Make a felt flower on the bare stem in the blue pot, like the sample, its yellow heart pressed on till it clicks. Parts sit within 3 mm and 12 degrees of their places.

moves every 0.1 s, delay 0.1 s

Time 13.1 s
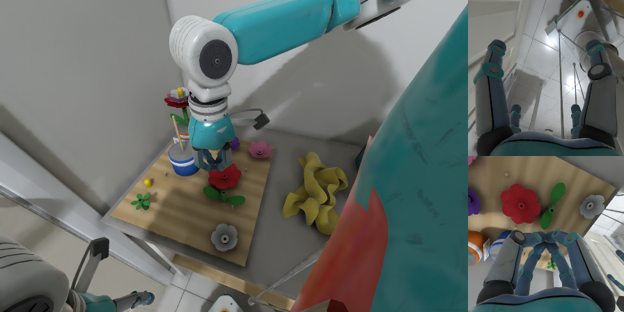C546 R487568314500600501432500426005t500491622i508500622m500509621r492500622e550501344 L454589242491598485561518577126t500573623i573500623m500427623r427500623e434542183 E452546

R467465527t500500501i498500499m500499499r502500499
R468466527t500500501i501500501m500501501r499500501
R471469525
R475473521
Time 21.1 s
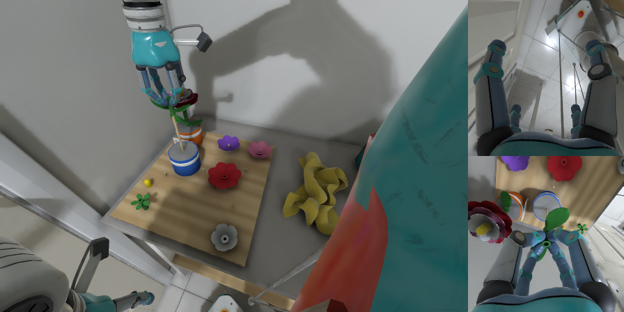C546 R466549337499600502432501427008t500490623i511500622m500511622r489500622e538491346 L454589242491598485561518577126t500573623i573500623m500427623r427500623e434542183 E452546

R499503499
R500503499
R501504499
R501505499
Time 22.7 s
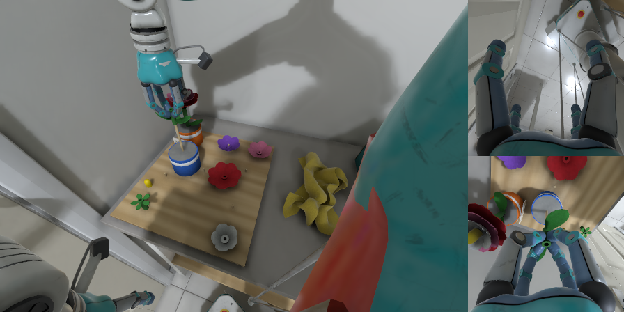C546 R465558337499600502432501426008t500490623i511500622m500511622r489500622e537495345 L454589242491598485561518577126t500573623i573500623m500427623r427500623e434542183 E452546

R500536499
R500533499
R500527499
R501519499
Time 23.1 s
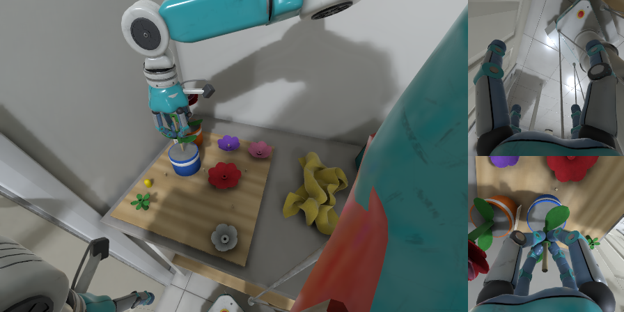C546 R465573337499600502432501426008t500490623i511500622m500511622r489500622e536502341 L454589242491598485561518577126t500573623i573500623m500427623r427500623e434542183 E452546

R501511500i498499499m500498499r502499499
Rt500501500i499500500m500499500r501500500
R500500499t500499500i501500500m500501500r499500500
Rt500498500i502500500m500502500r498500500
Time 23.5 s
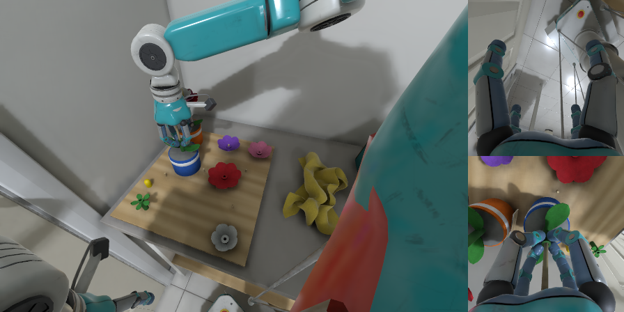C546 R466579337499600502432501426009t500489623i512500623m500512623r489500623e535505339 L454589242491598485561518577126t500573623i573500623m500427623r427500623e434542183 E452546

Rt500497500i503500500m500503500r497500500
Rt500496500i504500500m500504500r495500500
Rt500495500i504500500m500504500
hold
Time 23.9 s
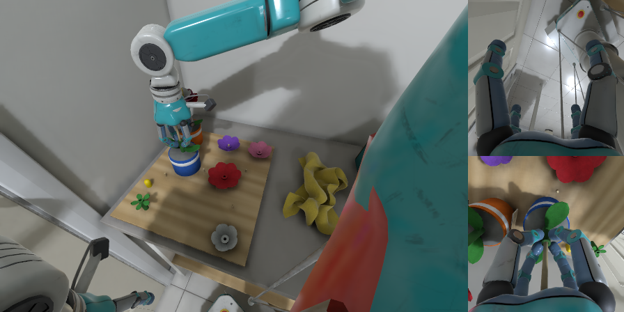C546 R465579337499600502432501426017t500485623i515500623m500515623r485500623e535505339 L454589242491598485561518577126t500573623i573500623m500427623r427500623e434542183 E452546

Ri502500500r498500500
Rt500499500
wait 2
R500492500t500491500i509500500m500509500r491500500e499494503
R500484500t500485500i515500500m500515500r485500500
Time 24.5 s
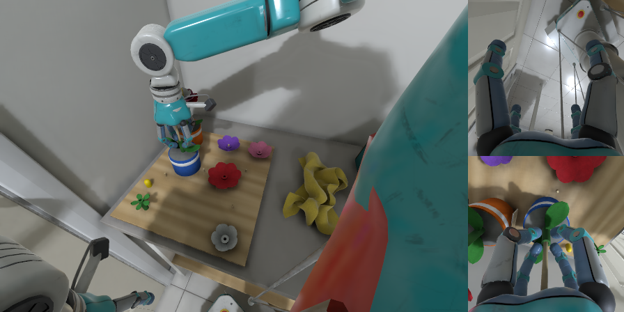C546 R465579337499600502432501426023t500482623i518500623m500518623r482500623e535504340 L454589242491598485561518577126t500573623i573500623m500427623r427500623e434542183 E452546

R501472500
R501461500
R501455499
R500454499
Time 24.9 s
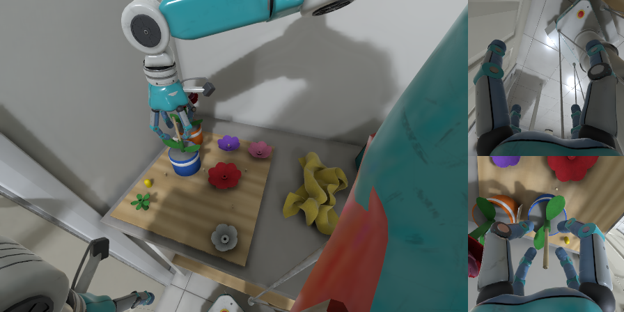C546 R465568337499600502432501427050t500468623i531500623m500531623r469500623e537499343 L454589242491598485561518577126t500573623i573500623m500427623r427500623e434542183 E452546

R499463497499500499500
R497475493
R491489483
R484501473
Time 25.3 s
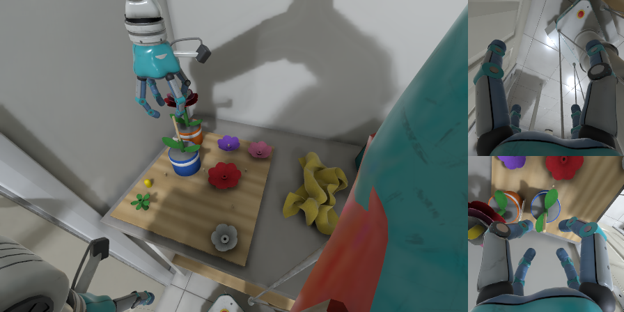C546 R465552336499600502432501427052t500467623i532500623m500532623r467500623e536492345 L454589242491598485561518577126t500573623i573500623m500427623r427500623e434542183 E452546

R479512465
R476519459499500500500
R476524458
R477527460
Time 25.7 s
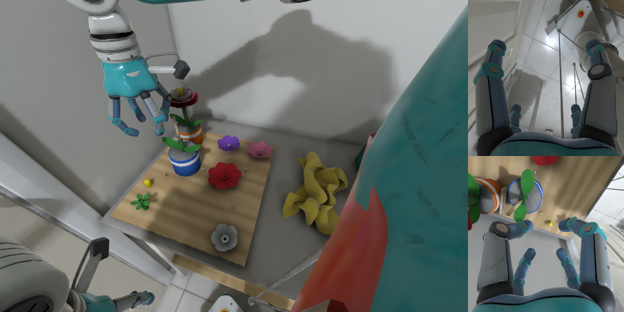C546 R456557322500600501432500427052t500467623i532500623m500532623r467500623e525497340 L454589242491598485561518577126t500573623i573500623m500427623r427500623e434542183 E452546

R480534464499500500500
R484540471
R489542481
R494538489
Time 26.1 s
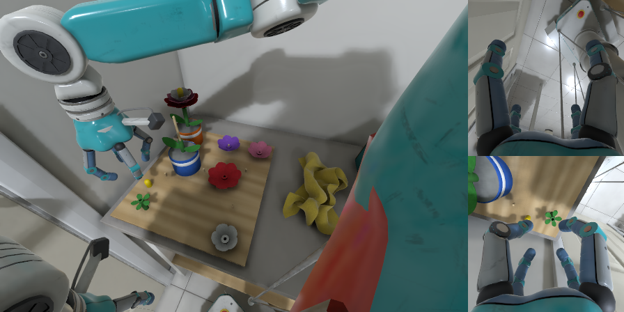C546 R447572306500600500432500427052t500467623i532500623m500532623r467500623e514506329 L454589242491598485561518577126t500573623i573500623m500427623r427500623e434542183 E452546

R498528495
R500517498
R501507500
R501501500
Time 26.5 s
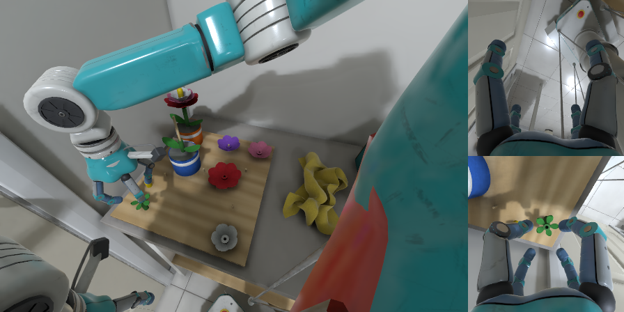C546 R445586304500600500432500426052t500467623i532500623m500532623r467500623e512512322 L454589242491598485561518577126t500573623i573500623m500427623r427500623e434542183 E452546

hold
hold
R500503499
R500508499
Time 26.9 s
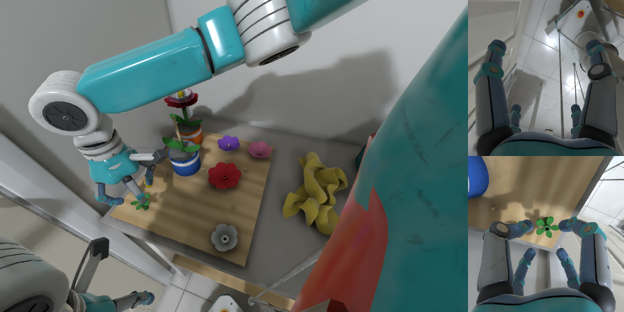C546 R445586304500600500432500426052t500467623i532500623m500532623r467500623e512512322 L454589242491598485561518577126t500573623i573500623m500427623r427500623e434542183 E452546

R500515499
R500522499
R500525499
R501524500
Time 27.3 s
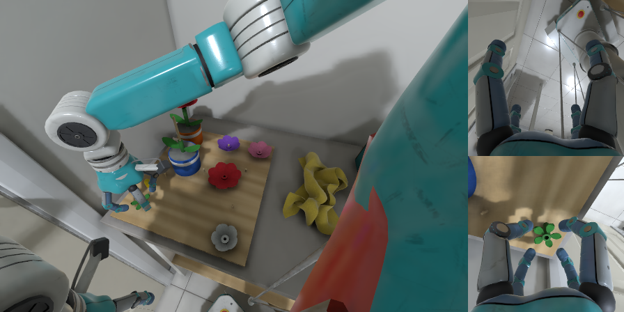C546 R445595303500600500432500426052t500467623i532500623m500532623r467500623e511515318 L454589242491598485561518577126t500573623i573500623m500427623r427500623e434542183 E452546

R501517500
R500510500
R500504499
hold
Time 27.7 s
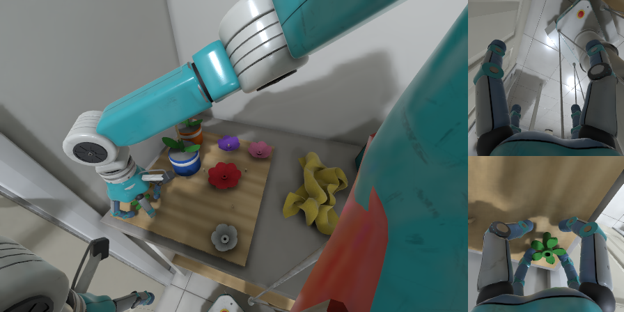C546 R445602303500600500432500426052t500467623i532500623m500532623r467500623e510518314 L454589242491598485561518577126t500573623i573500623m500427623r427500623e434542183 E452546

hold
Rt500504500i497500500m500497500r503500500
Rt500512500i489500500m500489500r511500500
Rm500489500
Rt500512500i489500500m500489500r511500500
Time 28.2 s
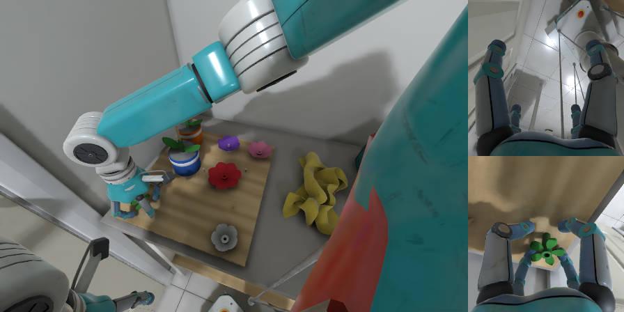C546 R445602303500600500432500426044t500472623i529500623m500529623r471500623e510518314 L454589242491598485561518577126t500573623i573500623m500427623r427500623e434542183 E452546

Rt500512500i489500500m500488500r511500500
Rt500511500i489500500m500488500r511500500
Rt500505500m500495500
Rt500503500i495500500m500494500r505500500
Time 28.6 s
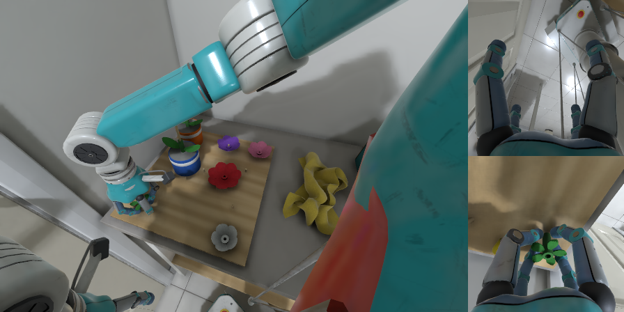C546 R445602303500600500432500426012t500488623i515500623m500514623r485500623e510518314 L454589242491598485561518577126t500573623i573500623m500427623r427500623e434542183 E452546

Rt500502499i498500499m500497499r502500499
Rt500504498i496500498m500494497r504500498
hold
Rt500504498i495500498m500494497r504500498
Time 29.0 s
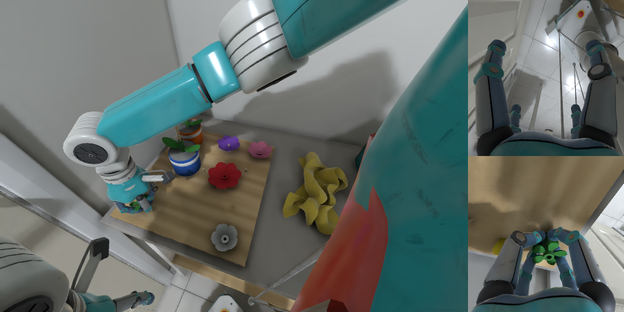C546 R445602303500600500432500426009t500490623i512500623m500512623r489500623e510518314 L454589242491598485561518577126t500573623i573500623m500427623r427500623e434542183 E452546

hold
Ri496500498
hold
R501498500
R500493500e499495505
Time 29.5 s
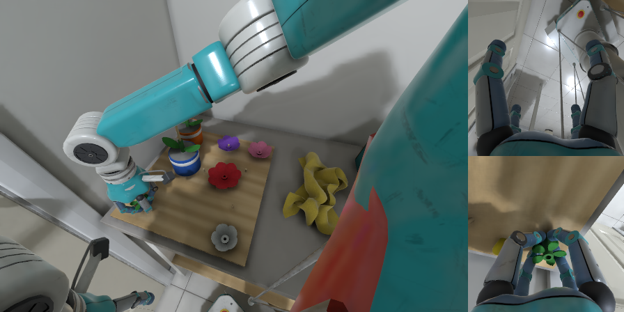C546 R445602303500600500432500426008t500490623i511500623m500512623r489500622e510518314 L454589242491598485561518577126t500573623i573500623m500427623r427500623e434542183 E452546

R500485500
R501474501
R502465503
R507459511
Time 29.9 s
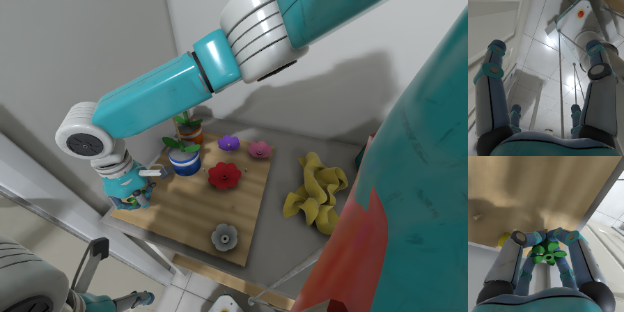C546 R445596304499600500432500426008t500490623i511500623m500512623r489500622e511515318 L454589242491598485561518577126t500573623i573500623m500427623r427500623e434542183 E452546

R512456520
R517457528
R519459531
R519458533
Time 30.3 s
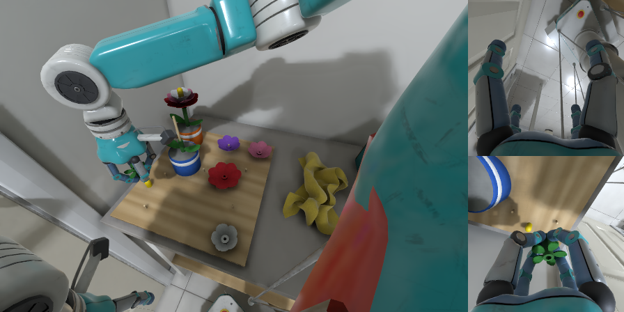C546 R451576314499600500432500427008t500490623i511500623m500512623r489500622e520505333 L454589242491598485561518577126t500573623i573500623m500427623r427500623e434542183 E452546

R520458533
R520460533
R519463532
R517470528
